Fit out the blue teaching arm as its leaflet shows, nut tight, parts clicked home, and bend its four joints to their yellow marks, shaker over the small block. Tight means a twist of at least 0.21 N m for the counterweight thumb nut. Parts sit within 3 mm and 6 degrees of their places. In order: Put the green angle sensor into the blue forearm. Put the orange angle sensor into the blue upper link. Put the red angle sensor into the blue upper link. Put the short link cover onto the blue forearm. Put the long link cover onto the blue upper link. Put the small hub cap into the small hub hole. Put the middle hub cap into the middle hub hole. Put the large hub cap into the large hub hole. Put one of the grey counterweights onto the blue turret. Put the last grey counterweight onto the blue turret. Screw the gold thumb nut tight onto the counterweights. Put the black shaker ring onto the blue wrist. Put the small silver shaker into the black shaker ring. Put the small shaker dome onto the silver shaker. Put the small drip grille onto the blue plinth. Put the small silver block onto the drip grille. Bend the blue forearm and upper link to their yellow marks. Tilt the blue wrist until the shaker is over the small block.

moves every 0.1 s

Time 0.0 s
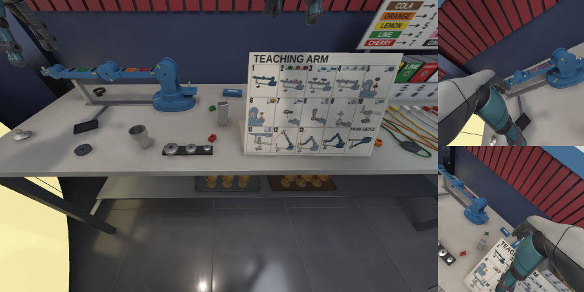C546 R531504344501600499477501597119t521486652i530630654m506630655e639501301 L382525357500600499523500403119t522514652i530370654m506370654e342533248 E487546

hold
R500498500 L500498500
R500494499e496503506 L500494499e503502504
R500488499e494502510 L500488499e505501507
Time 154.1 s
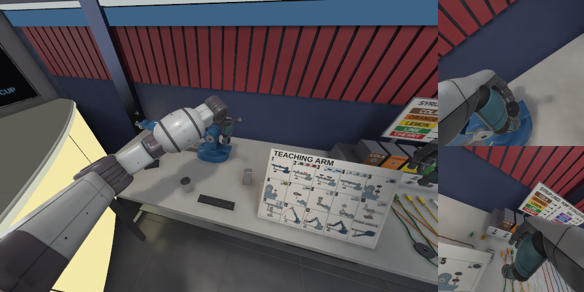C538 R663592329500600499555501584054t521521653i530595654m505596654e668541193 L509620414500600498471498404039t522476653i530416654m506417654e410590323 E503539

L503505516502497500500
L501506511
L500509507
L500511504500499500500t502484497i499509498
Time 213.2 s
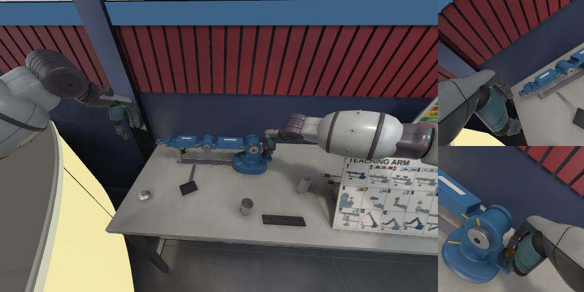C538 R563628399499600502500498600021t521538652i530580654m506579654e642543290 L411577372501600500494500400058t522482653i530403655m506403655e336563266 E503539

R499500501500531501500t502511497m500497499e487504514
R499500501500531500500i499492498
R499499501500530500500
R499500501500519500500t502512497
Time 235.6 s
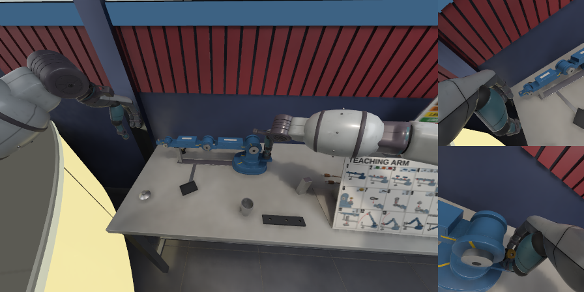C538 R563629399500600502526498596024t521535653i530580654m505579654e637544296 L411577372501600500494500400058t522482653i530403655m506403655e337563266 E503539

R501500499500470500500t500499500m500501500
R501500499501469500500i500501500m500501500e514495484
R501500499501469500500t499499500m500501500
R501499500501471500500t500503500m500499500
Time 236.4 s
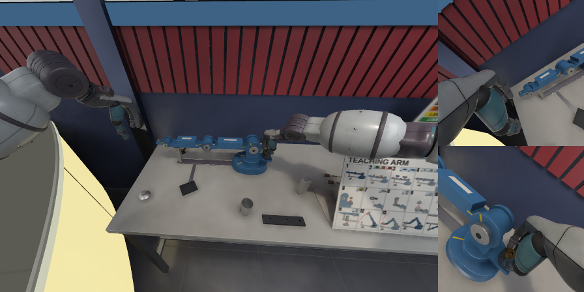C538 R563629399499600503489497599022t521537653i530580654m506579654e642542290 L411577372501600500494500400058t522482653i530403655m506403655e336563266 E503539

R499500501499531501500t501508498i500497499
R499500501500531500500t501509498i500496499
R499500502500531500500t502510498i499495499m500498500e484503518
R499500502500529500500t502508498i499496499
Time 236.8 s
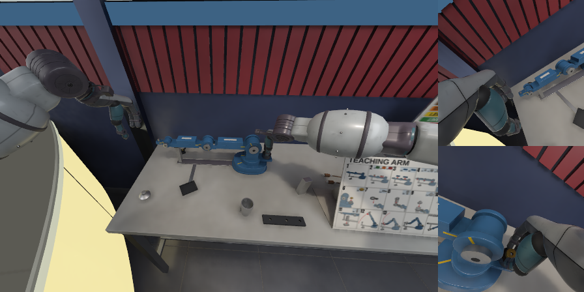C538 R563628399499600502532498595021t520538653i530580654m506579654e638543295 L411577372500600500495500400058t522482653i530403655m506403655e336563266 E503539

R499500501500516499500t501503500i500499500m500499500
R500500501500499499500t500499500i501501500m500501500
R500500500500483499500
R501500500500474499500i500501500e513495486
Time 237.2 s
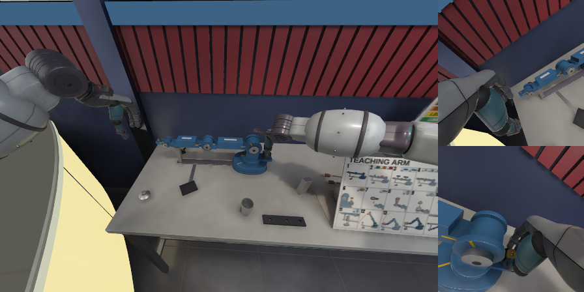C538 R563628399500600502526498597024t520536653i531581654m506580654e637544296 L411577372501600500494500400058t522482653i530403655m506403655e337563266 E503539

R501500499500470499500
R501499500501469500500
R501500500501469500500e511494487
R502500500501471500500t501500500i500501501m500501500
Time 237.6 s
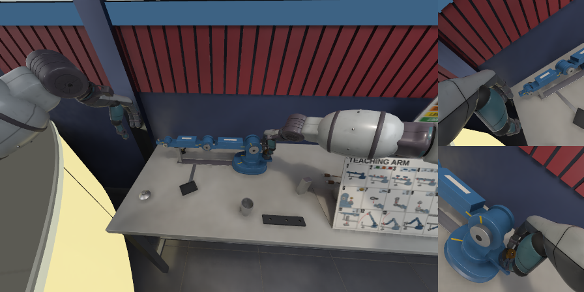C538 R563629399500600503483497598025t521535653i530581654m506580654e642542290 L411577372501600500494500400058t522482653i530403655m506403655e336563266 E503539

R501499500500485500500i500498501
R501500500500501501500i500497500
R499499501500516501500t500505499i500498499m500499500
R500500501500526501500t500509498i499497498m500497499e493504508
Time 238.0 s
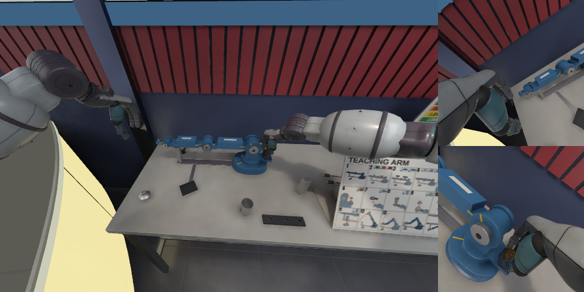C538 R563629399500600503489497599024t521536653i530580654m506580654e642542290 L411577372501600500494500400058t522482653i530403655m506403655e336563266 E503539

R499500501500531501500
R499500501500532501500t502509498i500497499
R499500501500531500500t502510498i500496500m500498500e484503518
R500500501500528500500t502508498i500496499
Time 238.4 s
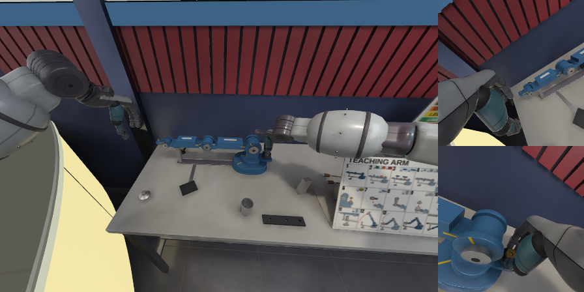C538 R563629399499600503532497595021t521537653i530580654m505579654e638544295 L411577372500600500494500400058t522482653i530403655m506403655e336563266 E503539

Rt500502500i500499500m500499500
R500500501499499499500t500499500i500501500m500501500
R500500500499484499500
R501500500500474499500e513495486
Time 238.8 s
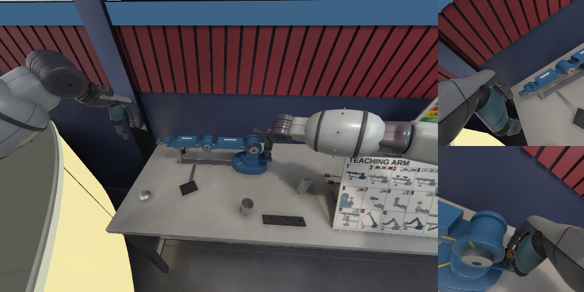C538 R563629399500600502527498596024t521536653i530581654m505580654e637544296 L411577372501600500494500400058t522482653i530403655m506403655e337563266 E503539

R501500499501470499500
R501500499501469499500
R502501499500469500500e511494487
R502500500500471500500t500500501m500501500
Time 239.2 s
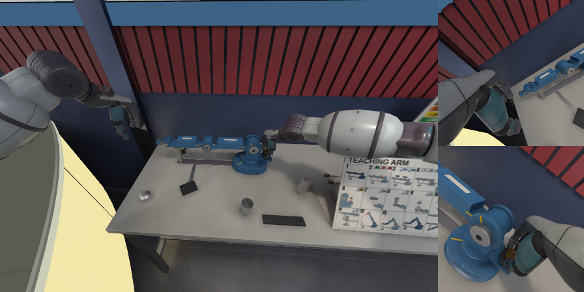C538 R563629399500600503483497599025t521535653i530581654m505580654e642542291 L411577372501600500494500400058t522482653i530403655m506403655e336563266 E503539

R501499501500485501500t500501500i500501500
R501500500500501501500t501506499i500498500m500499500
R500500500500516501500t501511497i500494499m501496499
R499500501500526501500t501507498i500496499m501498499e494504508
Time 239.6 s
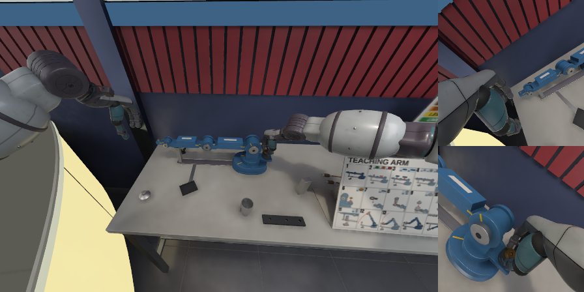C538 R563629399500600503489497599022t521537653i530580654m506579654e642542290 L411577372501600500494500400058t522482653i530403655m506403655e336563266 E503539

R499500501500530501500t501507498m500499500
R499499501500531501500t502508498i499496499m500499500
R498499501500531500500t502510498i499495499m500498500e483503518
R499500501500530500500t502511497i500494498m500497499
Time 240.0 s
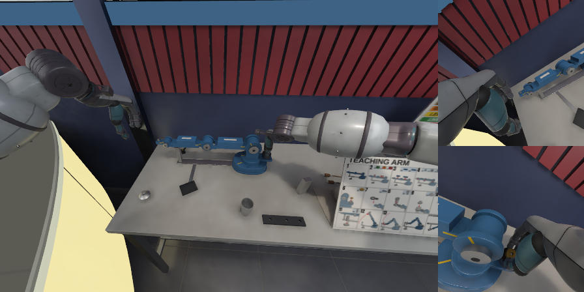C538 R563629399499600503532498595021t521537653i530580654m506579654e638544295 L411577372500600500494500400058t522482653i530403655m506403655e336563266 E503539

R499499501500519499500t502512497i500493498
R499500501500508499500t503512497
Rt503513497i499493498m500496499
hold
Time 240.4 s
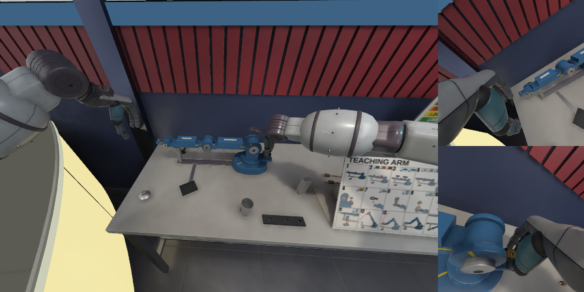C538 R563629399500600503543497590021t520538653i530579654m506578654e635544298 L411577372501600500494500400058t522482653i530403655m506403655e336563266 E503539

R500499501499499500500t502510498i500495499m500497499
R500499501500496500500t501503500i500498500m500499500
R500499500500491500500t500500499i501500500m500501500
R500500500500482499500t500500499i500501500e510495490
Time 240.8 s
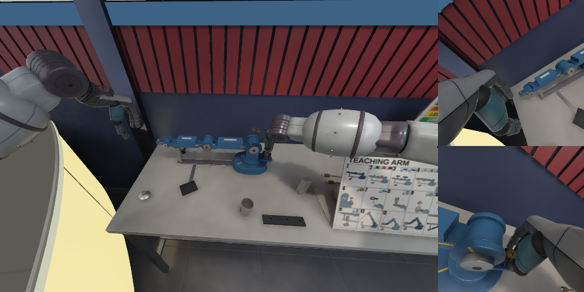C538 R563629399500600503535498594023t521536653i530580654m505579654e636544297 L411577372501600500494500400058t522482653i530403655m506403655e337563266 E503539

R500500500500474499500i500501500m500502500
R501500499500470499500t499500500i500501500
R502500499500469500500t499500500e514495484
R502500499500469500500t499501500i500499500
